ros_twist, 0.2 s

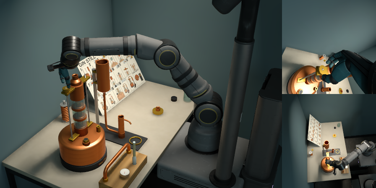R 567 165 1150, 0 0 -100, 78 -62 0, 32, tips 8 19 104, 19 64 105, 4 61 104. Base. Camera -235 1093 1841, 39 -75 -53, -89 -46 0

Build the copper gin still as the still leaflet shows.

twist: {linear: {x: -0.025, y: -0.026, z: 0.089}, angular: {x: -0.01, y: 0.00, z: 0.64}}
gripper: {position: 0.051}
thumb: {thumb_x: 0.011, thumb_y: -0.015, thumb_z: 0.001}
index: {index_x: -0.004, index_y: 0.004, index_z: 0.001}
middle: {middle_x: -0.005, middle_y: 0.017, middle_z: 0.004}
cmd_vel: {linear: {x: 0.000, y: 0.000}, angular: {z: 0.00}}
